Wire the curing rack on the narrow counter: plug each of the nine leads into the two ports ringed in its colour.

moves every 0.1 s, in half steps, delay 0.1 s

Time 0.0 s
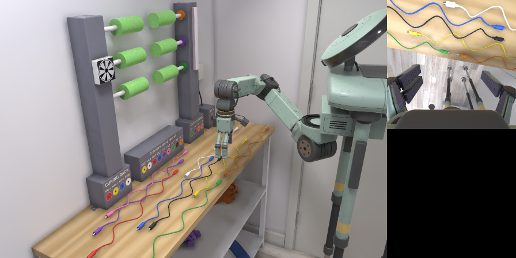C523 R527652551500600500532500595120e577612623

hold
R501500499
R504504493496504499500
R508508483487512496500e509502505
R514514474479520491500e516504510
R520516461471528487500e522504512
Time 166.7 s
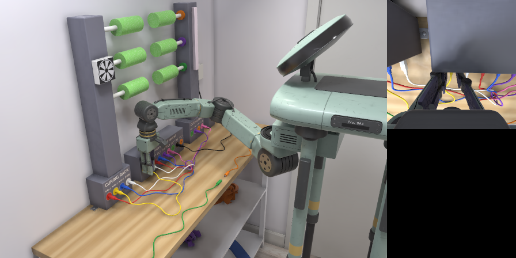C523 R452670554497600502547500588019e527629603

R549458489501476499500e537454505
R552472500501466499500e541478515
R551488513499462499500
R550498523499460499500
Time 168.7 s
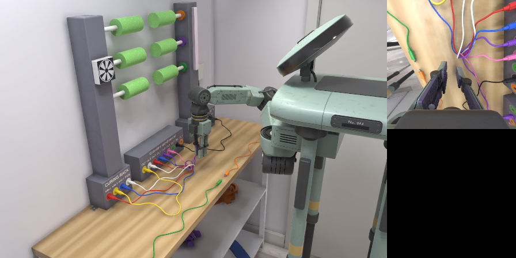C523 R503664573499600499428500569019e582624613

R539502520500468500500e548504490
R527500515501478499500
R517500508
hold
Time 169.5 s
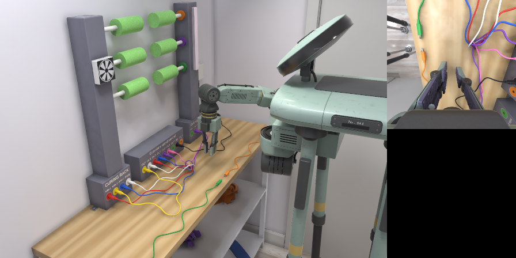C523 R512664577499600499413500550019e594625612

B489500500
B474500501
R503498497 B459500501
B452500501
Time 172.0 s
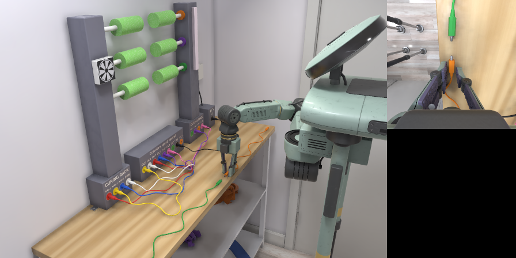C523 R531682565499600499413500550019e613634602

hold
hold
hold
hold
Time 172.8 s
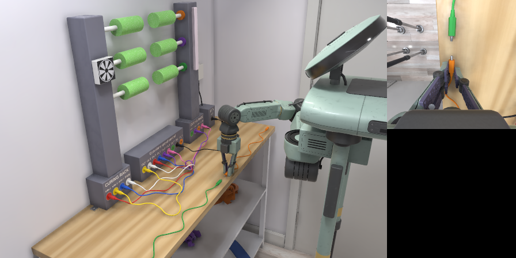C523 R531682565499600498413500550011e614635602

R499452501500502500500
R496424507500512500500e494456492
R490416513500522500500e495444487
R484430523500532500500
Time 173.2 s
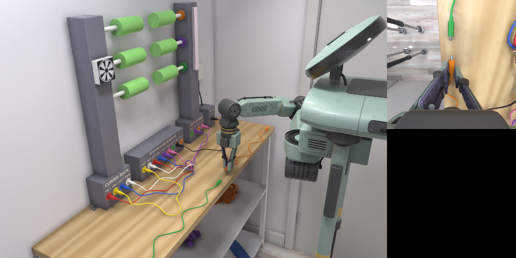C523 R531674565499600498415500552011e613630602

R475454535499536499500
R470480543499540499500
R467494543500540500500
R467500543503540500500
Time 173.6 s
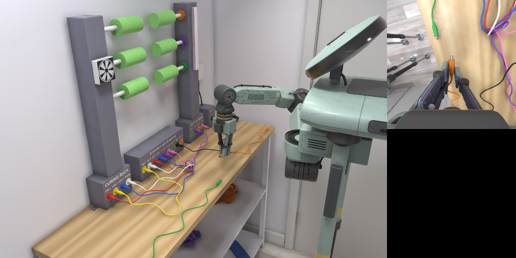C523 R526663572499600498430501571011e611622600

R467502543503538500500e484478496
R467500546501538501500e484480496
R469500545501538501500e482482496
R469500545501540501500e480486498
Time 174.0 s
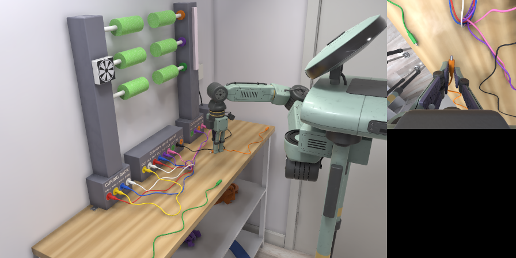C523 R519663581499600499452500588011e607618599

R467500543501540501500e477486498
R466500545500538500500e476488499
R467500543500538500500e476488499
R467500543501538501500e476490499
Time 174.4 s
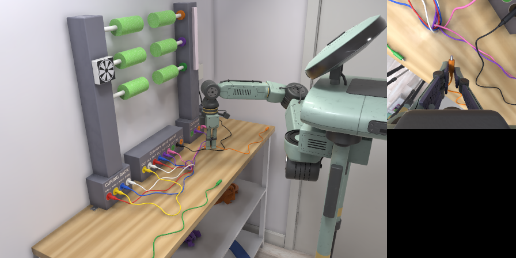C523 R513663590499600499478500598011e603616599

R467498543501538501500
R469500545501538501500e470506505
R469500545501540501500e465520511
R469502545500540500500
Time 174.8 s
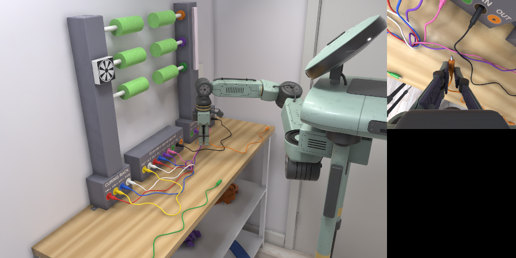C523 R506663599498600500505500600011e597615599

R467502543500538500500
R463508542501538501500
R460520542501538501500
R458532538501530501500
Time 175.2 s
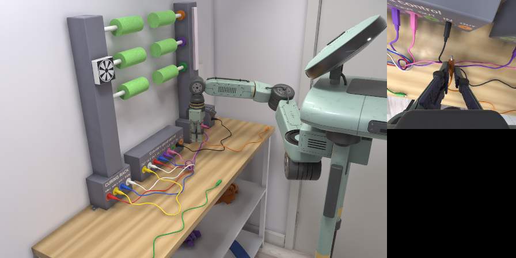C523 R499664608498600500533500595011e589617601

R461538532501522501500
R469532521e472508501
R482520510e483504500
R494508503
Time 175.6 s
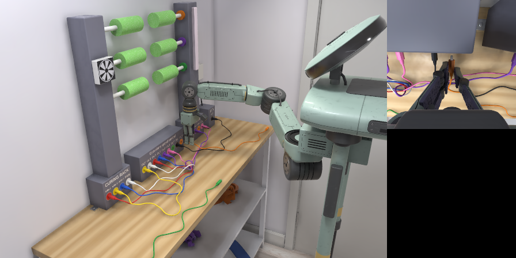C523 R491671614498600501548500588011e581620601

R499504501500500500500
R500500500
hold
hold
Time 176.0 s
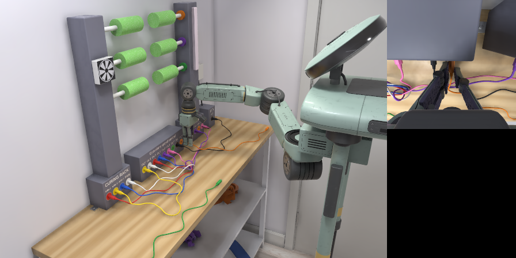C523 R491672615498600501548500588011e581621601

hold
R499500501
R494500503
R490498504
R490498504
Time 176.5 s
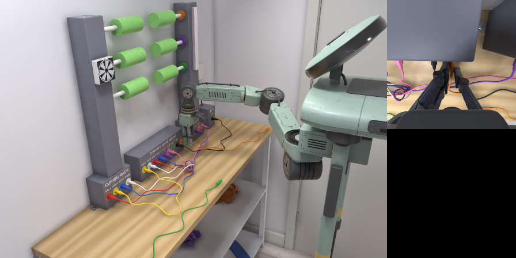C523 R490672615498600501548500588011e580621601

R492500506
R492502506501500501500
R490500504
R489500506
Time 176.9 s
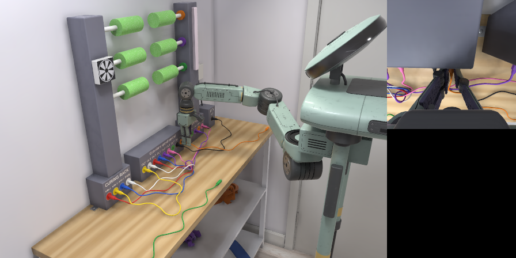C523 R488672616498600501548500588011e578621601

R487500507502500504500
R487500507
R486500509
R482500510503500506500
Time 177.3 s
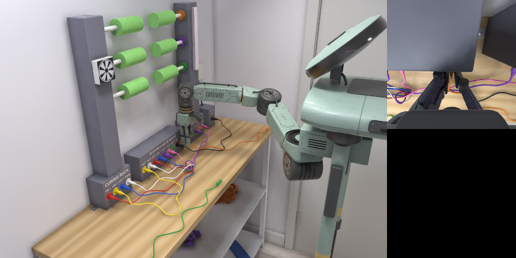C523 R488672616498600501548500588011e577622601

R480502512
hold
hold
R492500506503502503500
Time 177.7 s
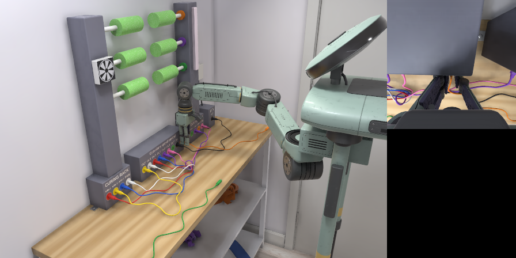C523 R487672617498600501548500588011e576622601

R494500503501502501500
R500500500
R503500500500500500500
hold
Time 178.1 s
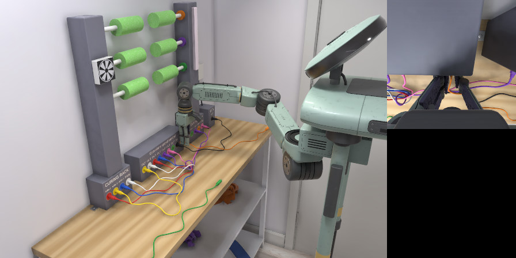C523 R487672617498600501548500588011e576622601

hold
R501500499500500500510
R501500499500500500508
hold
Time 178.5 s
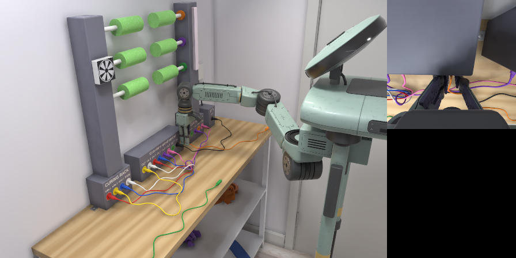C523 R487672617498600501548500588014e576622601

hold
R504496498
R513484493e514484497
R525470485500504500500e524476495
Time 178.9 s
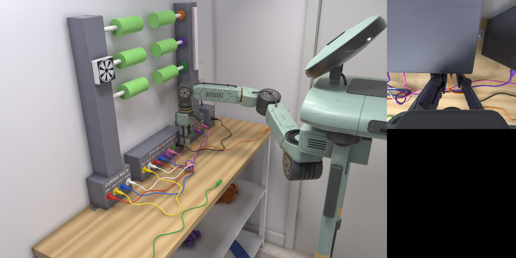C523 R487671616498600501548500588019e577622601

R536460474500514500500e537470493
R541460459499524499500e542468490
R537472450499534499500e538480495
R528488441499540499500e528502502
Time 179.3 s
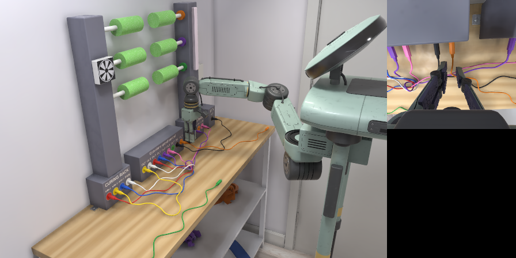C523 R495664610498600502558500582019e584616600

R524498437500542500500e526504502
R524502434500540500500e524492498
R523500436497540500500e520492497
R522502433497542500500e514506502
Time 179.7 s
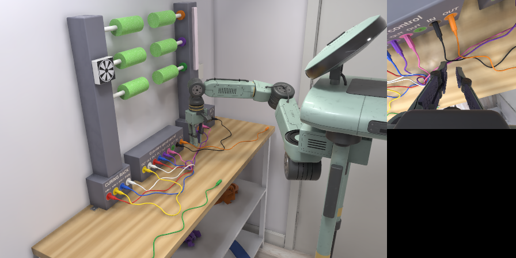C523 R500663597498600503579500562019e590615600

R523502436499540499500e513504501
R521502434499540499500e510496498
R522500433499540499500e506506503
R522502433497542500500e506508503
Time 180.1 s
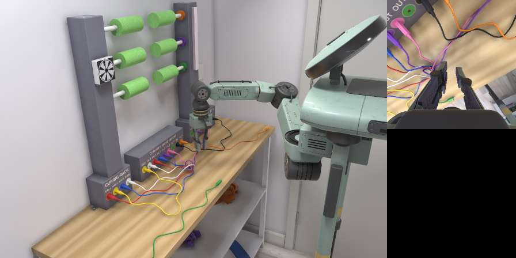C523 R504663584499600502593500537019e593615600

R523502436499542501500e506494497
R524502434500542500500e501496499
R522502433499540499500e497504503
R522504433499540499500e496496499
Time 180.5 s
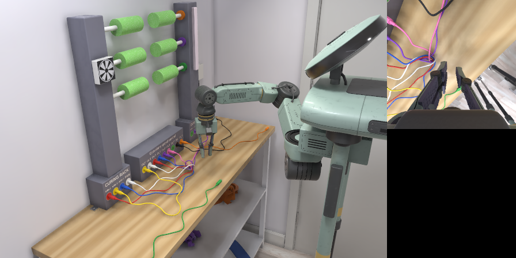C523 R509664570499600503600500508019e594614599

R524502434499542499500e496490496
R524500434500542500500e490500502
R523500436499542501500e490496499
R521504437497540500500
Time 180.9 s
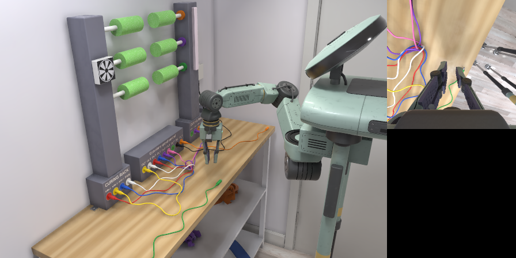C523 R514664557500600503598501479019e592614599

R520512442499540499500e490484493
R517520450499540499500e482506502
R512530467499532499500e486514506
R508532480497522500500
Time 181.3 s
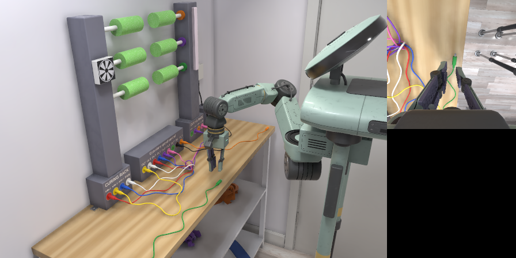C523 R518667545501600502588500453019e590612598

R504526490
R500516497
R500508500500500500500
hold
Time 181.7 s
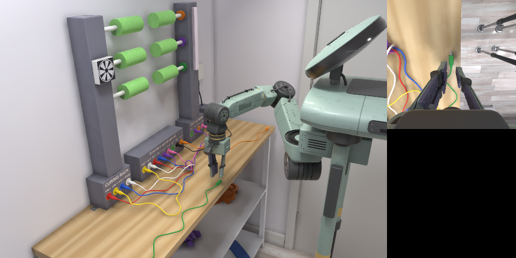C523 R519672544501600501585500447019e589614599

hold
R500504500
R499518501
R497534500
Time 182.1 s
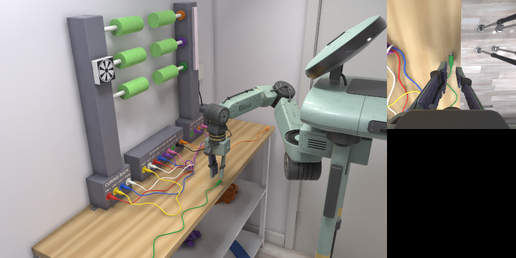C523 R519672544501600501585500447019e589614599

R499542499
R500538500
R501530501
R501520501
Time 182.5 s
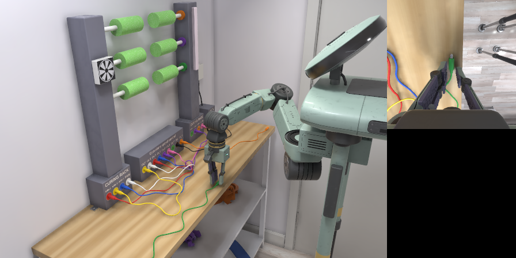C523 R519680544501600501585500447019e588616600

R500512500
hold
hold
R500502500500500500481
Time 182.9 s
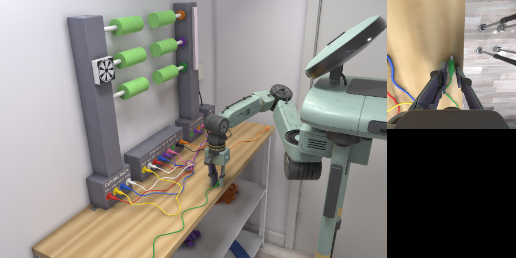C523 R519682544501600501585500447019e588618601

hold
hold
hold
R500500500
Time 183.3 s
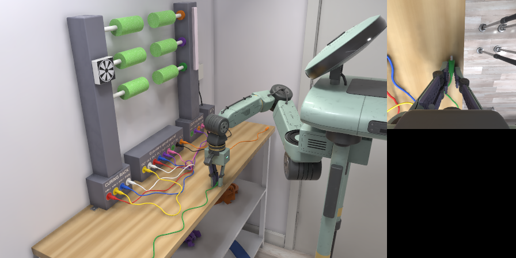C523 R519683544501600501585500447012e588618601

hold
hold
hold
R500478500
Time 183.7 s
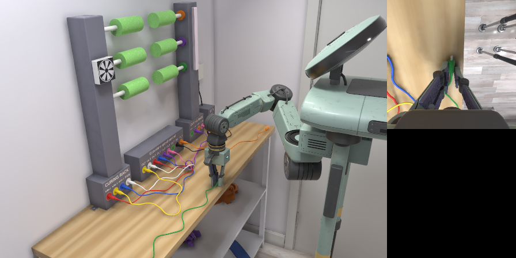C523 R519683544501600501585500447011e588618601

R500452500500498500500
R496424504500488500500
R490414513500476500500
R482428527500466500500
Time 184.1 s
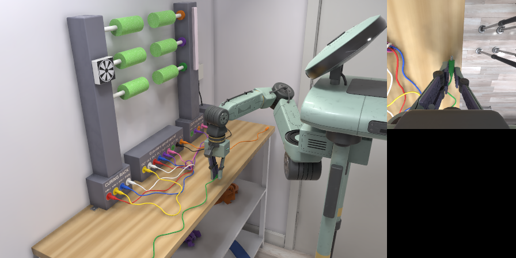C523 R518672544501600501587500451011e588615600

R477454539501460499500
R473482546501460499500e490518507
R471494550500460500500
R471500550500460500500
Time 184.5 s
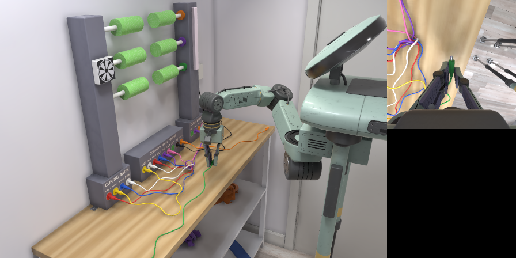C523 R513663552501600501597500477011e587617601

R471500550501458501500
R470500549501458501500
R470500549501458501500e496506502
R471502550503460500500e501486496
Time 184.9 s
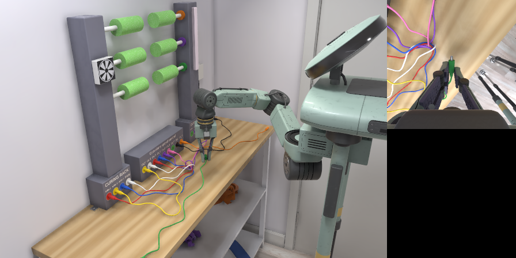C523 R507663562500600501600500506011e585624603

R470500552503458500500e497492497
R471500550500460500500e487510502
R470500549500460500500e492502500
R470500549501460501500e496488496
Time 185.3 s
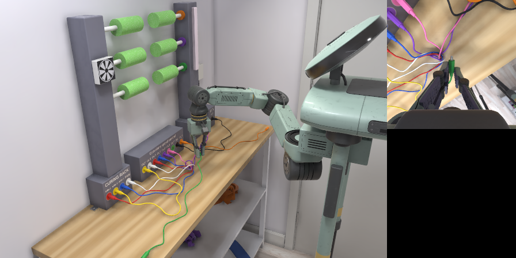C523 R501663573500600501594500534011e584624603

R470498549501458501500e491492497
R471500550501458501500
R471502550500458500500
R471500550500460500500
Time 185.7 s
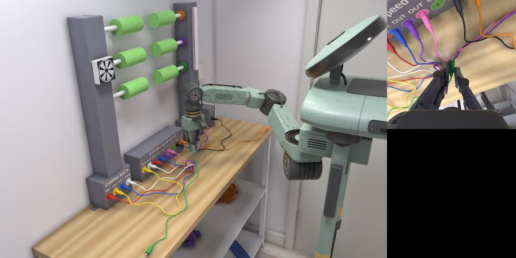C523 R495663583499600501580500560011e582623602

R470500549501460501500e479508499
R466510548501458501500e483492495
R463520545501460501500e479490493
R460532542501468501500e473502496
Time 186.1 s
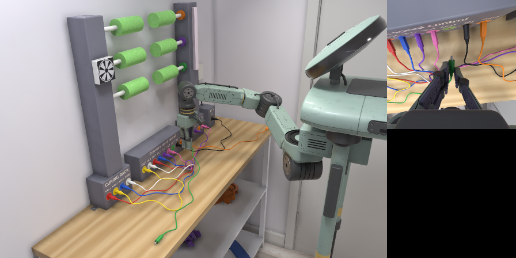C523 R489665593499600501560500580011e578625602

R461538535501478501500e469522501
R471532522501488501500e479522502
R485520510e486510500
R494508503
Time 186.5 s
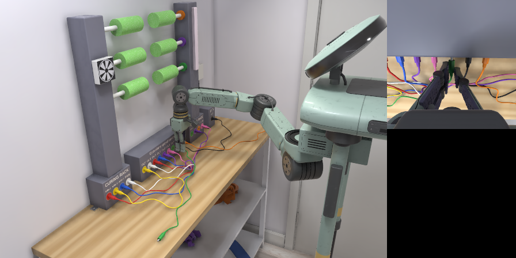C523 R482671599498600501548500588011e572628602

R499502501500500500500
R500500500
hold
R499500499
R496500502500498500500
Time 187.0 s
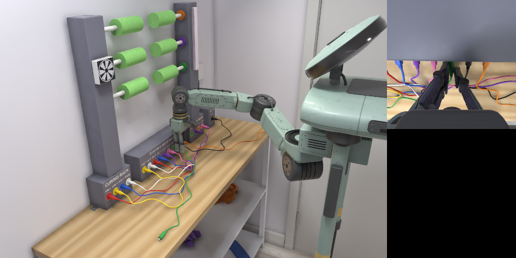C523 R482672599498600501548500588011e571628602

R492500503
R490498504
R490498504
R490500504
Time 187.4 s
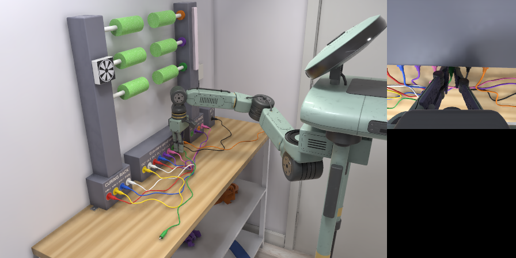C523 R480672600498600501548500588011e570628602

R492502506501500501500
R492500506
R489500506
R487500507502500504500
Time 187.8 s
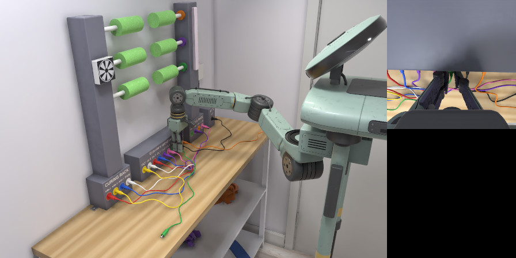C523 R479672601499600501548500588011e569628601

R486500509
R483502509
R483500509503500506500
R486500506
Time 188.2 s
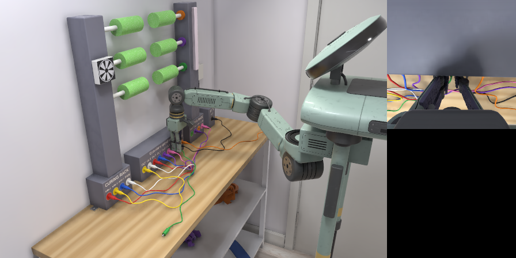C523 R478672601498600501547500588011e567629601

hold
R489500506503500503500
R494500503501500501500
R499500501
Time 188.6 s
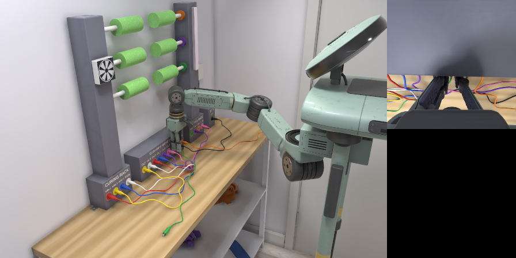C523 R478672601498600501547500588011e567629601

R501500499499500501500
R503500497
R503500497499500499500
hold
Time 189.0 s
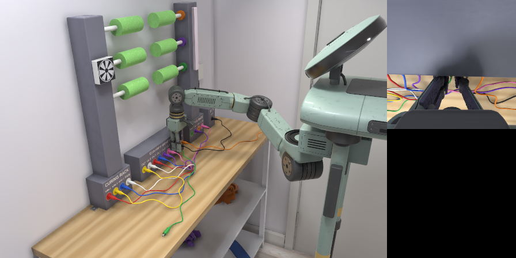C523 R478672601498600501547500588011e568629601

hold
R500500500500500500500
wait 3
R501500499500500500510
R501500499500500500508
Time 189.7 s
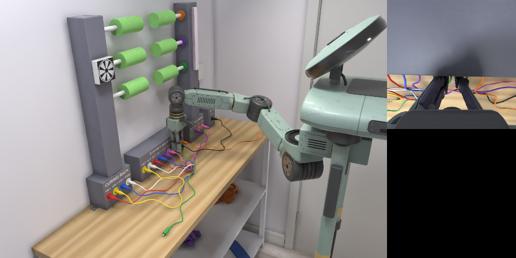C523 R478672601498600501547500588011e567629601

hold
hold
R503496500
R513484493
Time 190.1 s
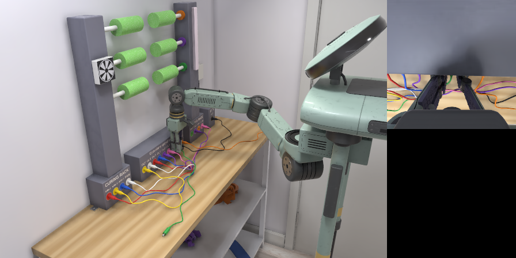C523 R478672601498600501547500588019e568629601

R525472482500498500500
R533462465500486500500
R531460447499476499500
R517472425499468499500e504482496
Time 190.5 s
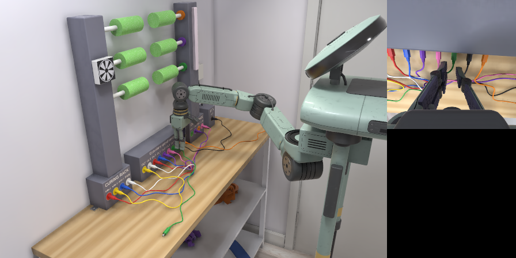C523 R483666596498600501542500591019e571627602

R503486407500462497500e487488493
R495498393501460499500e472494492
R490500388500460500500e464500491
R489502387497460500500e459500488
